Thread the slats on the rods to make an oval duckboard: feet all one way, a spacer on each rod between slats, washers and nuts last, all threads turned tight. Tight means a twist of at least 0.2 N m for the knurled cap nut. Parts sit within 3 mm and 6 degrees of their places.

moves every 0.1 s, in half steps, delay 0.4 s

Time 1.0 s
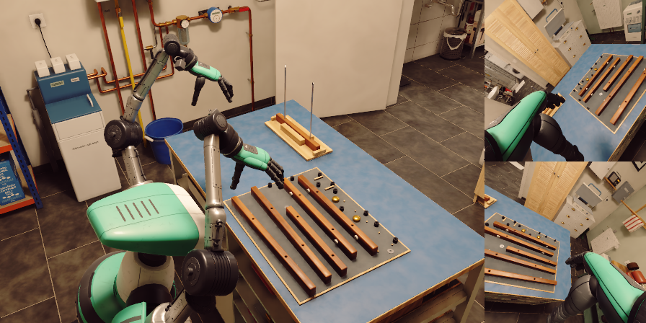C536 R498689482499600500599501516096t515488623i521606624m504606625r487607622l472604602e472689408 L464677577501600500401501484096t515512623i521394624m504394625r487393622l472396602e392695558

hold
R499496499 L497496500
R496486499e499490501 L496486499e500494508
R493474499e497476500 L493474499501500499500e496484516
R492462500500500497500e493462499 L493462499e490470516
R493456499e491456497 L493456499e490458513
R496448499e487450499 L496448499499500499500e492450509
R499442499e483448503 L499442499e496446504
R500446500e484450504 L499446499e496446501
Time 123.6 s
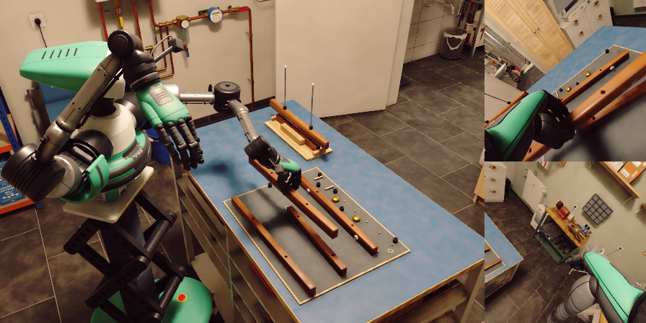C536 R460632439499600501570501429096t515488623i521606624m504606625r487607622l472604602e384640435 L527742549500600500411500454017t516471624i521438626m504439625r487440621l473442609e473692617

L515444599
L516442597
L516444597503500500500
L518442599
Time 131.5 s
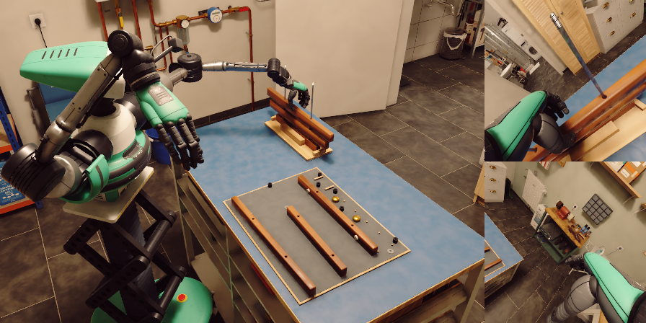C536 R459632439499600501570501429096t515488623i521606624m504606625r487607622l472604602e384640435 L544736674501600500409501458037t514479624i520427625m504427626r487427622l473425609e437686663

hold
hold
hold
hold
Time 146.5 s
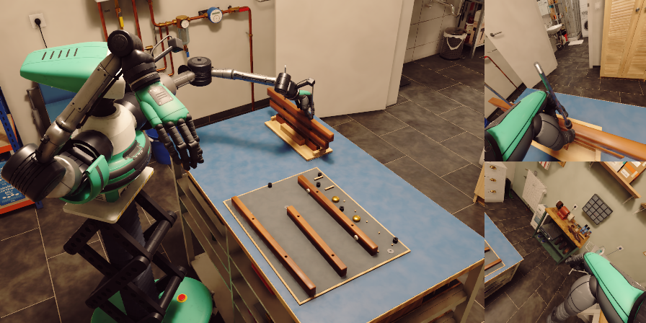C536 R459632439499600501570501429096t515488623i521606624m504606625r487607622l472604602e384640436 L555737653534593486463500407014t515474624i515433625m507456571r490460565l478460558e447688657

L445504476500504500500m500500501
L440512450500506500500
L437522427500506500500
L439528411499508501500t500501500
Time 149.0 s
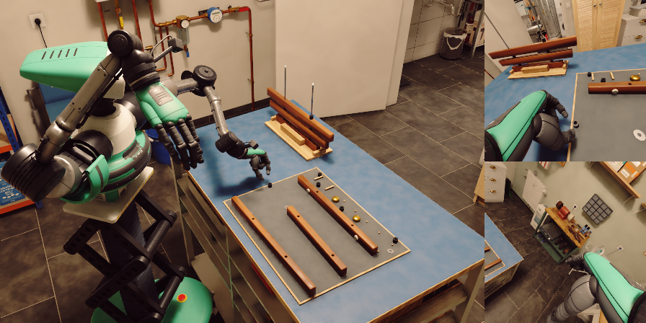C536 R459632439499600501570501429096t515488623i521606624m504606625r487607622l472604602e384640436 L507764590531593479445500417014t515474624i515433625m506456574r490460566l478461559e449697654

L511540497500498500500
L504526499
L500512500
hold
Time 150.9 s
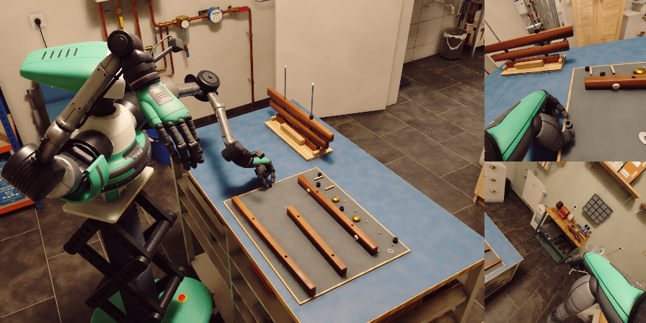C536 R459632439499600501570501429096t515488623i521606624m504606625r487607622l472604602e384640436 L511774590531593480445500416014t515473624i515433625m506456574r490460566l478461559e451701651

Lt500496500i500504500
Lt500499500i500501500
Lt500495498i501505498m500500498r500499499l501500499
Lt500493498i501507498m500500497r500500497l501500497
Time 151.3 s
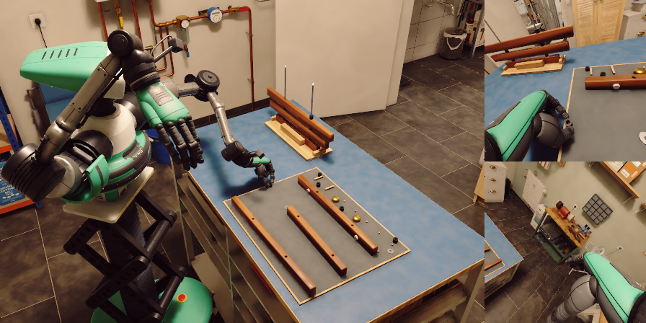C536 R459632439499600501570501429096t515488623i521606624m504606625r487607622l472604602e384640436 L511774590531593480445500416005t515467624i515438625m506456574r490460566l478461559e451700651

Lt500492498i501508498m500500497
Lt501492498m500500497r500500497
Lm500500497r500500497l500500498
Lm500500497l500500498
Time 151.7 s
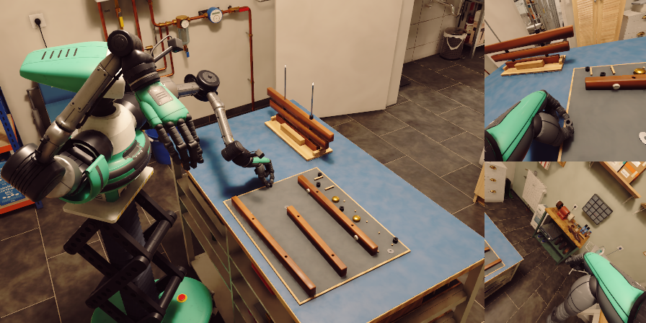C536 R459632439499600501570501429096t515488623i521606624m504606625r487607622l472604602e384640436 L511774590531593480445500416003t515466624i516440625m506456573r490460565l479461559e451700651

Lm500500497r500500497l500499498
hold
L500490500m500500497r499499498l500499498
L500474503
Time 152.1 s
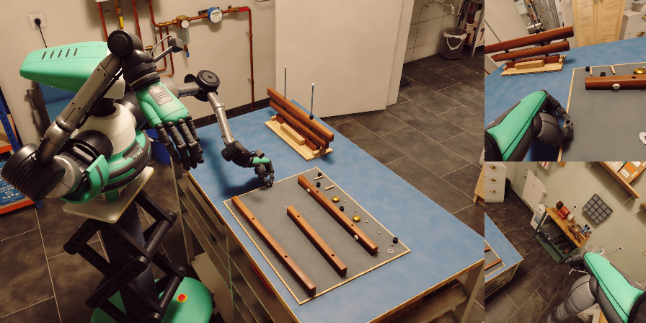C536 R459632439499600501570501429096t515488623i521606624m504606625r487607622l472604602e384640436 L511774590531593480445500416003t514466624i516440625m506456569r491460561l479461556e451700651

L500448511
L503424525t502493498m500500499r500499499l500499499
L505412541500498500500
L505414558500496500500
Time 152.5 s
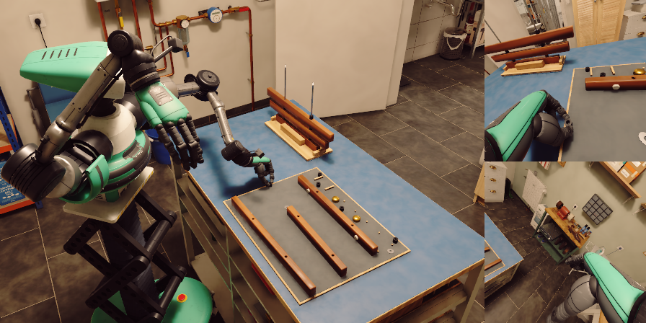C536 R460632439499600501570501429096t515488623i521606624m504606625r487607622l472604602e384640436 L511771590531593480445500416003t515466624i516440625m506456566r490459559l478459553e451700651

L506420573501494499500
L511428586501494499500
L512432593500492500500
L509434596500492500500
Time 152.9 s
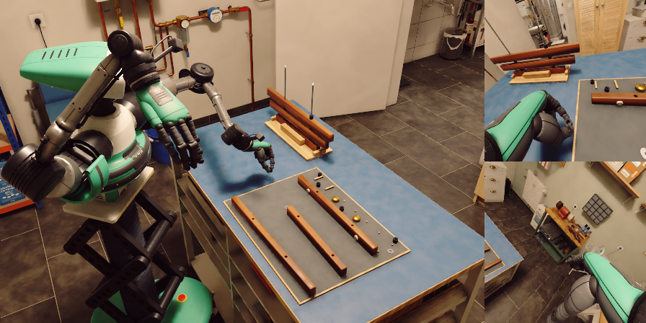C536 R459632439499600501570501429096t515488623i521606624m504606625r487607622l472604602e384640436 L512755598531593480447500415003t515466624i516440625m506456565r490459558l478458552e444693659

L509432596500492500500
L511434598501492501500
L512432596503492500500e445490519
L512432596501492499500e452498512
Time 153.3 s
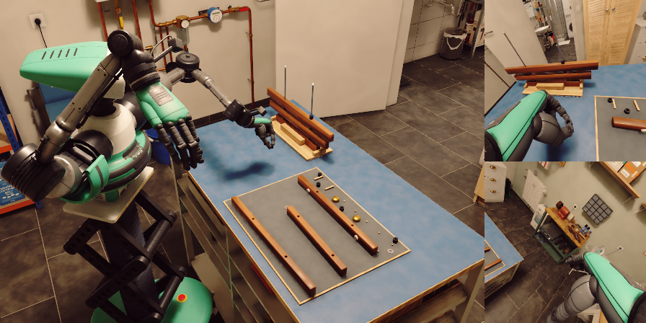C536 R459632439499600501570501429096t515488623i521606624m504606625r487607622l472604602e384640436 L514740617532593482451500413003t515466624i516440625m506456565r490459558l478458552e430685666

L511432598501492499500
L511434598500492500500
L511434598500492500500
L511432598501492499500
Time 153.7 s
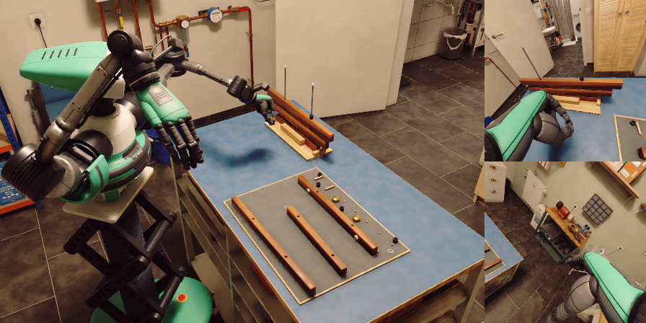C536 R459632439499600501570501429096t515488623i521606624m504606625r487607622l472604602e384640435 L516726637533593484456500410003t515466624i516440625m506456565r490459558l478458552e418683670

L511432598503492500500
L512432596503492500500
L512434596500492500500
L515438596501490499500
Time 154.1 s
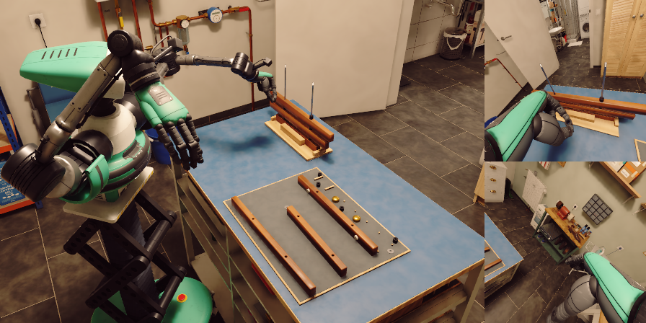C536 R459632439499600501570501429096t515488623i521606624m504606625r487607622l472604602e384640435 L518712657534593485461500408003t515466624i516440625m506456565r490459558l478458552e412682671

L521448596501490499500
L528460597503492500500
L533476589503492500500
L536492578501492499500
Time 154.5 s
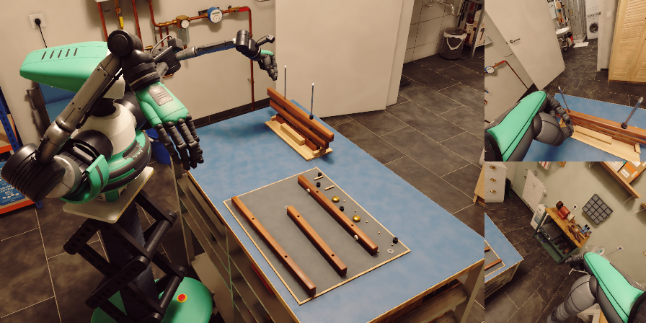C536 R459632439499600501570501429096t515488623i521606624m504606625r487607622l472604602e384640435 L520699677535593487466500406003t515466624i516440625m506456565r490459558l478458552e414681671

L529504554
L516512530
L506512508
hold
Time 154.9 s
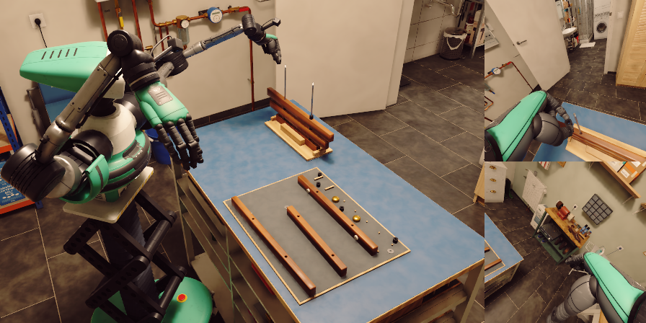C536 R459632439499600501570501429096t515488623i521606624m504606625r487607622l472604602e384640435 L526693695535593488471499404003t515466624i516440626m506456565r490459558l478458552e423681669

L500502500
hold
hold
hold
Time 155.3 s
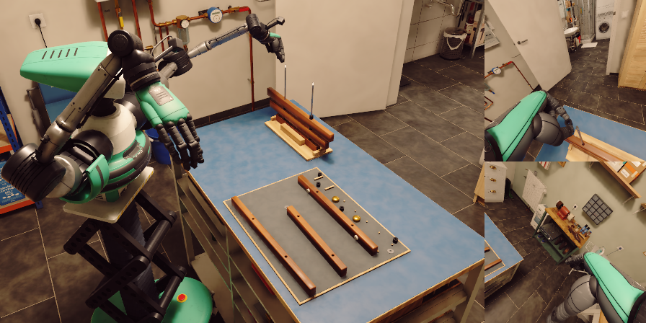C536 R459632439499600501570501429096t515488623i521606624m504606625r487607622l472604602e384640436 L528695699536593489472500404003t515466624i516440626m506456565r490459558l478458552e424681668

hold
L503498494
L507498487
L513500482
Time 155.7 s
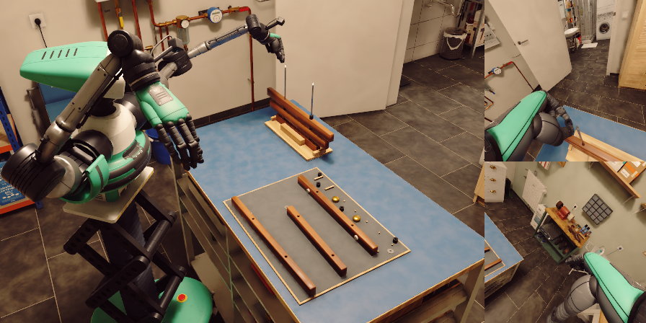C536 R460632439499600501570501429096t515488623i521606624m504606625r487607622l472604602e384640436 L528695699536593490472500404003t515466624i516440626m506456565r490459558l478458552e424681668

L514502483
L510506490
L504512499
L501522504
L500532503
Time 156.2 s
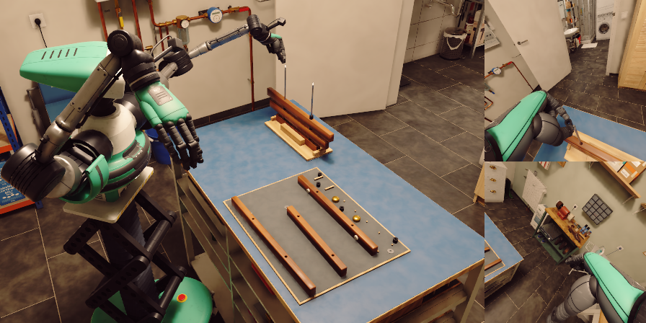C536 R459632439499600501570501429096t515488623i521606624m504606625r487607622l472604602e384640436 L530695697536593490472500404003t515466624i516440626m506456565r490459558l478458552e426681668

L500560500
L500590500499500501500
L500610500
L500614500
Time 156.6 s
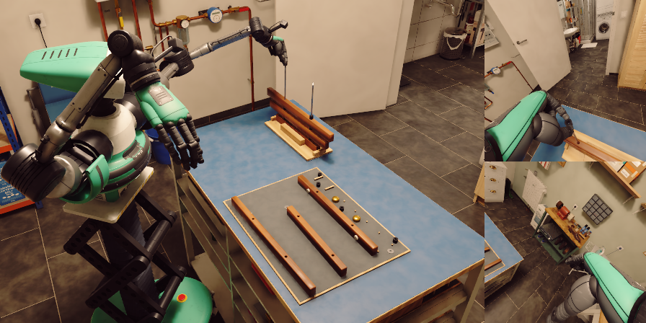C536 R459632439499600501570501429096t515488623i521606624m504606625r487607622l472604602e384640436 L531699697536593490472500404003t515466624i516440626m506456565r490459558l478458552e425682668

L499610501
L499598499e500508503
L499572499e500510500
L499542499
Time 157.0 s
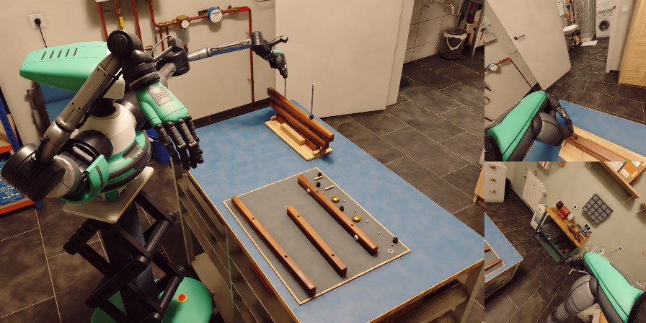C536 R459632439499600501570501429096t515488623i521606624m504606625r487607622l472604602e384640435 L531717697535593490472500404003t515466624i516440626m506456565r490459558l478458552e422682669

L500520500
hold
hold
hold
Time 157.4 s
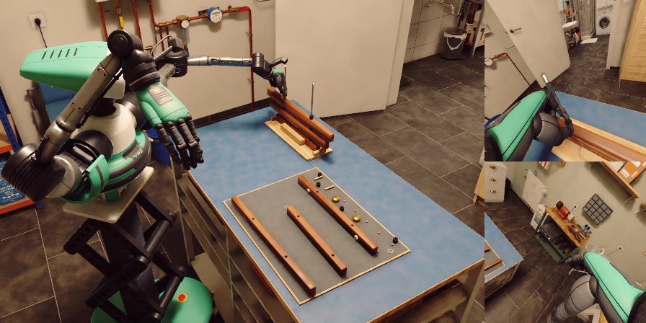C536 R460632439499600501570501429096t515488623i521606624m504606625r487607622l472604602e384641436 L531735697536593490472500404003t515466624i516440626m506456565r490459558l478458552e422683669

Lt500497499i500504499
Lt499500500i500501500
Lt500501500i500499500
Lt501501500i500498500
Lt501502500i500498500
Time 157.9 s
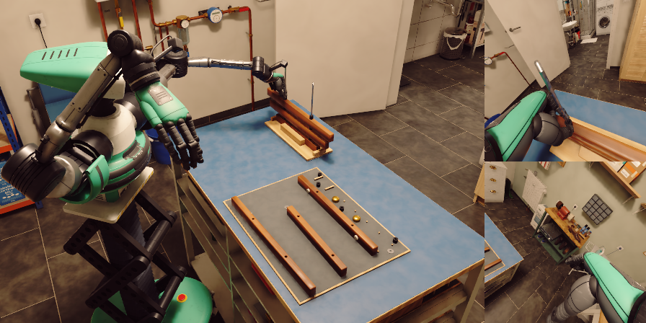C536 R459632439499600501570501429096t515488623i521606624m504606625r487607622l472604602e384640436 L531737697536593490472500404003t515466624i515440626m506456565r490459558l478458552e422683669

Lt500503500i499497500
Lt500506500i500495500m500501503r500500502l500501502
Lm500502504r500501504l501503503
Lt500503500i500497500m500502505l501502504
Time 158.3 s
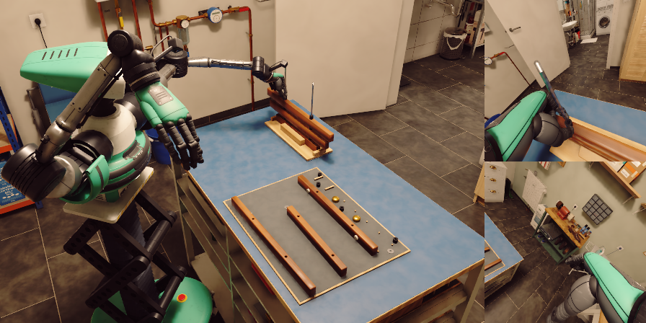C536 R459632439499600501570501429096t515488623i521606624m504606625r487607622l472604602e384640436 L531737697536593490472500404006t515468625i516438626m506456565r490459558l478458552e422683669

Lm500501504l500500502
Lr500500502l500500502
Lm500500502r500500502l500501502
L493498501m500500502r500500502l501501503
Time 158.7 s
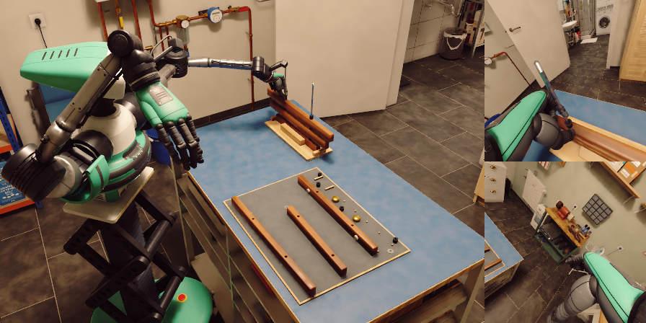C536 R459632439499600501570501429096t515488623i521606624m504606625r487607622l472604602e384640436 L531737697536593490472500404013t515473625i515433626m507458569r490460561l479461555e422683669

L484494504m500499502r500500502
L475482509497500500500r500500502
L468466510m500499501r500500502
L472458509m500499501
L484460504
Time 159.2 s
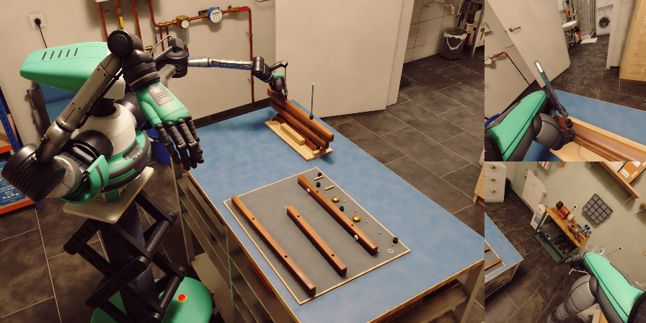C536 R460632439499600501570501429096t515488623i521606624m504606625r487607622l472604602e384640436 L530737697536593490472501404013t515474625i515432626m507458572r490460564l479461558e421683669

L496472501
hold
hold
hold
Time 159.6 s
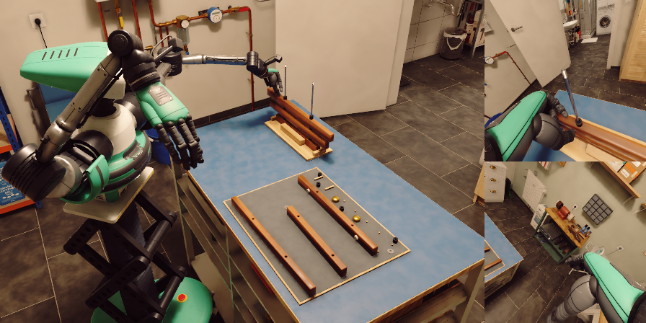C536 R459632439499600501570501429096t515488623i521606624m504606625r487607622l472604602e384640436 L525730699536593489472499404014t515474625i515432626m507457574r490460566l479461559e415681671

hold
hold
hold
Lt500504501i500495501m499500504r500500501
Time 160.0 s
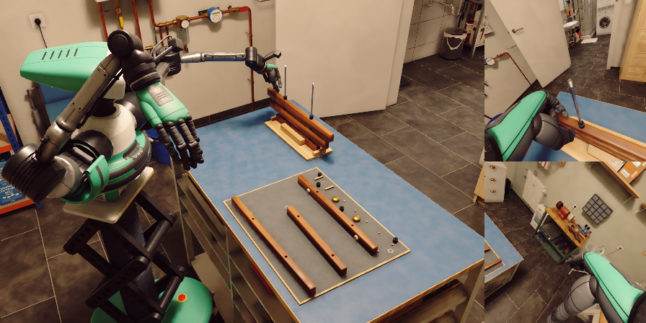C536 R460632439499600501570501429096t515488623i521606624m504606625r487607622l472604602e384640436 L525728699536593489472499404014t515474625i515432626m507457574r490460566l479461559e415681671

Lt499516502i500484502m499498520r500503512l500501504
Lt500529501i502474501m497478542r498488541l500499526
Lt500532498i503470498m497445545r497461553l497476546
Lt501523496i506478496m499447528r497435539l492441539
Li504488497m501465508r500452516l493438516
Lm501483500r501475501
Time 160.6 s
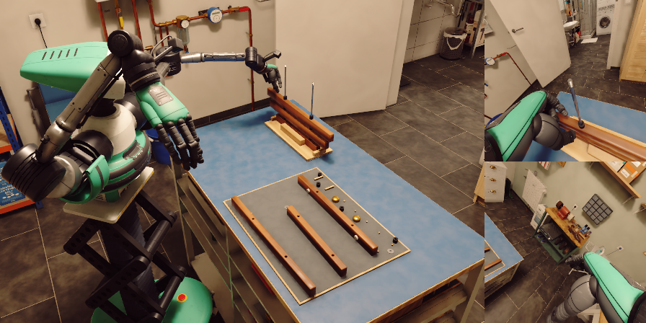C536 R460632439499600501570501429096t515488623i521606624m504606625r487607622l472604602e384640436 L525728699535593489472499404029t515483626i515421628m506457588r490462574l479462562e415681671

Lr500488498l500485494
Ll500495497
hold
hold
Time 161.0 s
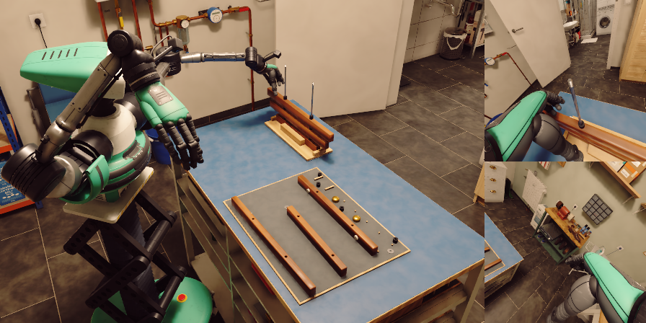C536 R459632439499600501570501429096t515488623i521606624m504606625r487607622l472604602e384640436 L525728699536593489472499404096t515511623i521394624m504401626r488403623l472404606e415681671

hold
hold
hold
hold
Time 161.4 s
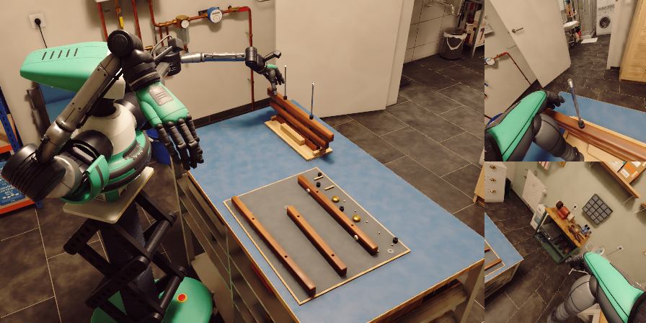C536 R459632439499600501570501429096t515488623i521606624m504606625r487607622l472604602e384640436 L525728699536593489472499404096t515512623i521394624m504394626r487393622l472398603e415681671

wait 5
L486492492t500490502i500509502m500504500r500505500l500505503
L470484482t500484502i500515502m500510500r500511500l500510505
L453476462503502500500t499484501i500514501m500511500r500512500l500511505e452496506
L444474442501504501500t499489500i500510500m500511500r500512500l500511503
L450480425501506501500t500490500i500509500m500511500r500512500l500512501
L461494414501510504500t500488500i500510500m500512500r500512500l500512500
L478506403501512507500t500488500i500509500m500512500r500512500l500510500
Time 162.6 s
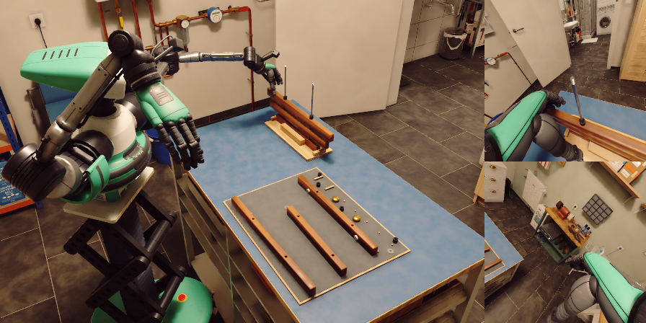C536 R460632439499600501570501429096t515488623i521606624m504606625r487607622l472604602e384640436 L521726696536593489472500404082t516500625i521406626m504401626r487401622l472406607e409680671

L489514394501514507500t500490500i500510500m500512500r500512500l500504500
L496520387501514507500t500501500i500501500m500501500r500506500l500499500
L496520387501514507500t501495499i500505499m500502499r500505500l500501500
L498520388501516507500t500498500m500505500
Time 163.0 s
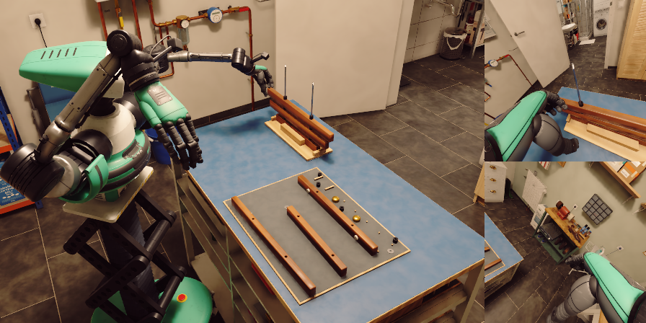C536 R459632439499600501570501429096t515488623i521606624m504606625r487607622l472604602e384640435 L511723680534594489467501405054t515486625i521418626m504416626r487417622l473421609e402679672

L498520388501516507500t500495499i500506499m500504499
L498522388503516506500t499500500i500501500m500501500
L498522388503514506500t500499500m500501500
L498522388503514506500t500493499i500502500m500503500
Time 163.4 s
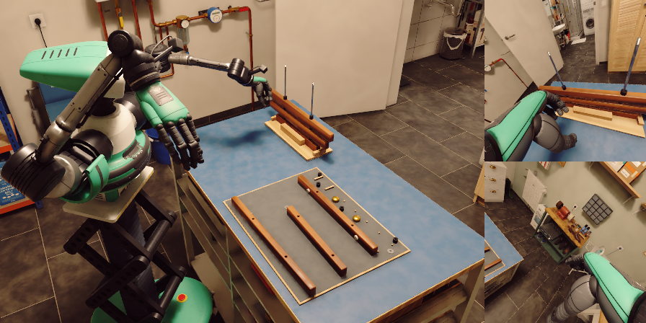C536 R460632439499600501570501429096t515488623i521606624m504606625r487607622l472604602e384640435 L510727657528595488459501409042t515480624i521425625m504422625r487426622l472424609e408679671

L498520388501514507500t500501500i501500500m500502500
L496520390503516506500m500501500
L496520390503516506500i500499500
L496522390503514506500
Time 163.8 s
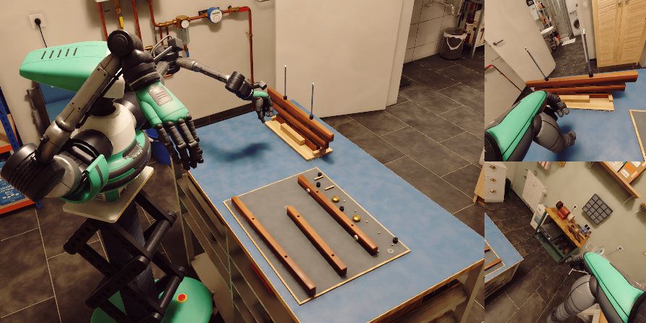C536 R459632439499600501570501429096t515488623i521606624m504606625r487607622l472604602e384640435 L510731634523597488449501414036t515478624i521427625m504426625r487427622l472425609e420681670

L498522388503514506500
L498520388504514504500e586524444
L498520388504514504500e584522434
L499518390504514504500e580520427
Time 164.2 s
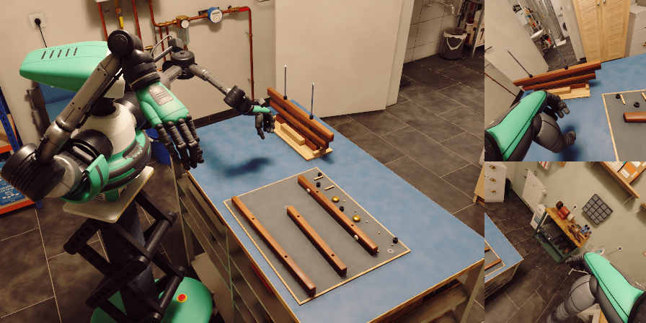C536 R459632439499600501570501429096t515488623i521606624m504606625r487607622l472604602e384640435 L509736611517598488440500420036t515478624i521428625m504427625r487427622l472425609e437687663

L498522388503514506500
L498520388504516504500
L495522388504516504500
L496520390504514504500
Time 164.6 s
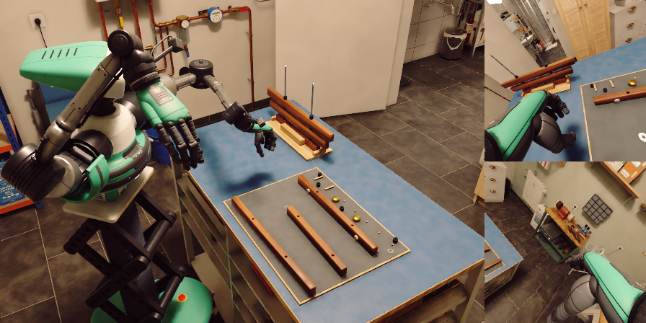C536 R460632439499600501570501429096t515488623i521606624m504606625r487607622l472604602e384640435 L509740588513599489433501426036t515479624i521428625m504427625r487427622l472425609e454692650

L498520388504514504500e546514402
L498520388504514504500e539510401
L498520388504514501500e530510398
L498522388504514501500e522512398
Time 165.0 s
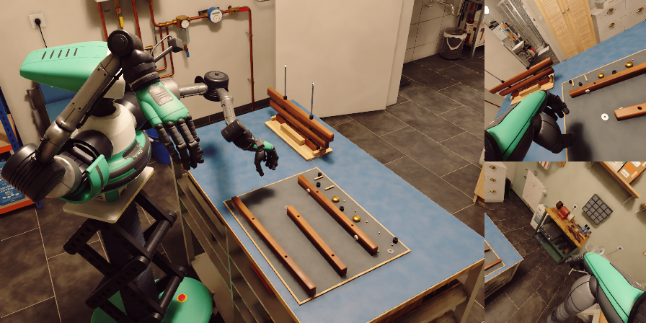C536 R459632439499600501570501429096t515488623i521606624m504606625r487607622l472604602e384640435 L508745565508599492425500434036t515479624i521428625m504427625r487427622l472425609e467697632

L498522388504514501500e515510397
L496528395504514504500e506510402
L496536407504516504500
L498542425504514501500
